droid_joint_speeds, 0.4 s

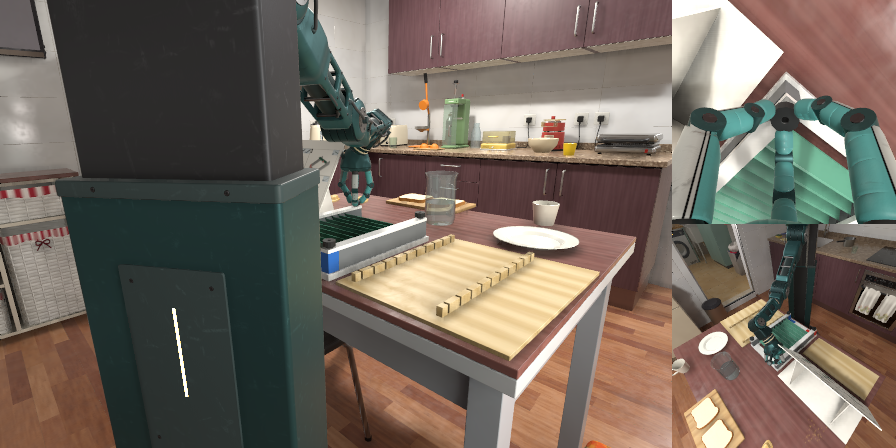R joints 7 53 43 41 -83 102, 673 3 87, 6 3 -100, -36 -93 -5, 22, tips 0 -18 152, 17 10 152, -17 10 152. Torso joints 647. Base. Camera -450 -238 322, 93 25 -26, 26 -97 -2

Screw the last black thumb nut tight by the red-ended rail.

[-0.08, -0.35, 0.71, -0.47, 0.47, 1.36, 0.96, 0.000, 0.008, -0.004, -0.011, -0.006, -0.007, 0.011, -0.006, -0.009, 0.000, 0.000, 0.000, 0.000]
